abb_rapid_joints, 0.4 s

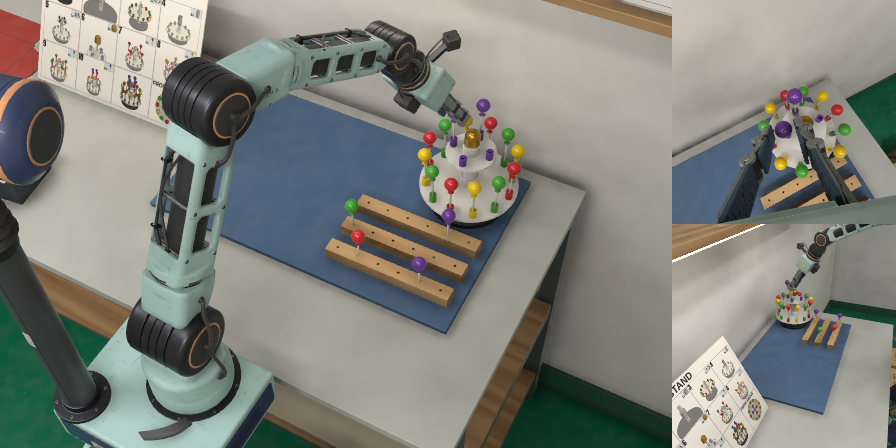R joints 2 21 -12 96 0 31 1, 646 -146 239, 50 -18 -85, -24 -97 6, 33. Torso joints 305. Base. Camera -441 -613 1421, 51 35 -78, 50 -87 -6
MoveAbsJ [2.2,20.9,-11.7,96.5,0.2,31.3,0.7], vmax, fine, tool0;
g_MoveTo 32.9;
Set_torso [305.1];
Set_base [0.0,0.0,0.0];

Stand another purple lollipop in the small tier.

MoveAbsJ [2.5,15.7,-11.5,99.8,0.2,33.1,-0.7], vmax, fine, tool0;
g_MoveTo 38.9;
